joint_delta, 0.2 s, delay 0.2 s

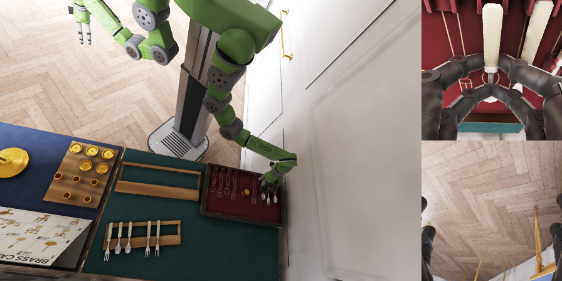R joints 76 -22 76 74 125 141 -12, 187 -619 261, 8 -30 -95, 49 84 -23, 126, tips 18 -74 147, 18 74 147, -18 74 147, -18 -74 147. L joints 97 4 29 73 157 119 -12, 98 674 87, 28 17 -94, -53 85 0, 8, tips 18 11 146, 18 -13 146, -18 -5 146, -18 6 146. Torso joints 742. Base. Camera 618 411 1100, -46 -12 -88, -63 75 22

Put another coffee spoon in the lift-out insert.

L502502483494521468510492t500490495i500515493m500516492r500485492 B500500500
